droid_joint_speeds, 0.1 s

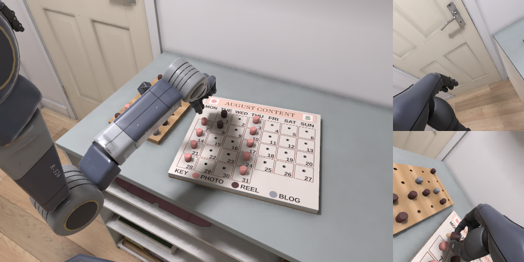R joints 0 10 29 95 19 -63 -45, 511 -341 847, 18 -14 -97, 97 17 16, 6, tips 15 33 124, 15 62 125, 7 44 64, -10 42 57, -22 41 51. L joints 4 31 -2 108 2 -103 -1, 514 207 1006, 0 0 -100, -100 0 0, 96, tips 15 12 123, 21 -106 124, 4 -106 125, -13 -107 122, -28 -104 102. Torso joints 619. Base. Camera -80 -486 1353, 69 18 -70, 23 -97 -3

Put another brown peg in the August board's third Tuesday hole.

[-0.04, -0.32, -0.09, 0.17, -0.13, 0.38, -0.40, 1.00, 0.000, 0.000, 0.000, 0.000, 0.000, 0.000, 0.000, 0.000, 0.000, 0.000, 0.000, 0.000, 0.000, 0.000, 0.000, 0.00, 0.00, 0.00, 0.00, 0.00, 0.00, 0.00, 0.00, 0.000, 0.000, 0.000, 0.000, 0.000, 0.000, 0.000, 0.000, 0.000, 0.000, 0.000, 0.000, 0.000, 0.000, 0.000, 0.000, 0.000, 0.000, 0.00]
